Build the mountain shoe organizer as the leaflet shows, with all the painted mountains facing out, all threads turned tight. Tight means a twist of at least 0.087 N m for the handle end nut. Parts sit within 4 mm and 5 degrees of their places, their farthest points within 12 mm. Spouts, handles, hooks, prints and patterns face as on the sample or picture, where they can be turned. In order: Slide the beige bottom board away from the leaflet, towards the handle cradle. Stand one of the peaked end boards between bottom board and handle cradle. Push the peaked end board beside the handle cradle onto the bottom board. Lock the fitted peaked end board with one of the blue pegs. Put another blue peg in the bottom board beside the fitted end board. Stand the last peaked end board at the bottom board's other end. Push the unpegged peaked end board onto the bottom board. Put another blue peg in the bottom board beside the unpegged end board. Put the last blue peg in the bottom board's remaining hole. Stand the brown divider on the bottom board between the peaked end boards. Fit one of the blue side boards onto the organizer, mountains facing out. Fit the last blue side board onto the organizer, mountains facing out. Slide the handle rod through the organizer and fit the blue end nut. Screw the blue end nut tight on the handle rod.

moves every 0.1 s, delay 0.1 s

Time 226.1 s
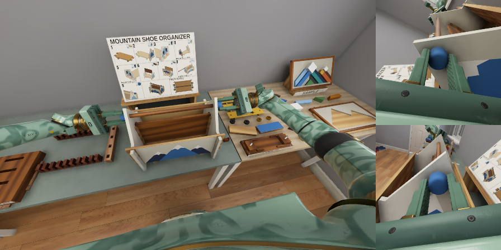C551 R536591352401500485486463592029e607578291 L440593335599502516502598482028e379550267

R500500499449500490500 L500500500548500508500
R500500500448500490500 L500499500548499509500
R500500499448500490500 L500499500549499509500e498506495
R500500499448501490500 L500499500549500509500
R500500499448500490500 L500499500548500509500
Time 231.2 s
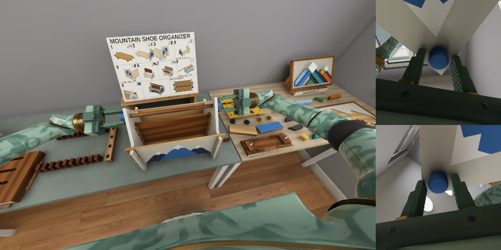C551 R536590352401500485508585448040e610569294 L440593335599501517484476596040e378561261

R500499499550500509500 L501500500448500491500
R500499499550499509500 L501500500448500490500
R500499500550499509500 L500499499448500490500e500489507
R500500500550500509500 L500500499448501491500
R500500499550500509500 L500500500448501491500
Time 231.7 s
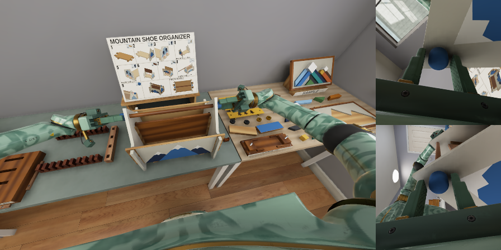C551 R536590352401500485494591541040e609572293 L440593335599501517487570570040e378556263

R500499499550500509500 L500499500448500490500
R500499500550499510500 L500499499448500490500
R499499500550499510500 L501500499448500491500
R500500500550500509500 L501500500451500492500
R500500499550500509500 L500499500470500494500
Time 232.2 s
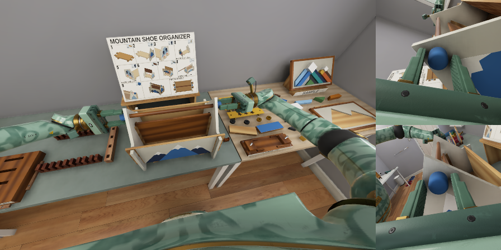C551 R536590352401500485485517597040e608576291 L440593335599502517502598478040e379551266

R500499499546499508500 L500499499490500498500
R500499500528500505500 L500500499e501497502
R500500500510500502500
hold
hold
